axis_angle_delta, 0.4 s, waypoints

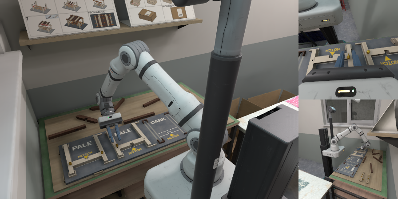R 426 206 78, -81 10 -58, 12 99 0, 24. Base. Camera -311 446 751, 74 -43 -51, -51 -86 -1

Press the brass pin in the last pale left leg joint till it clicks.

position: 0.0 -0.1 -0.9; rotation: -0.46 -0.75 0.48 0.1
base: 0.0 0.0 0.0
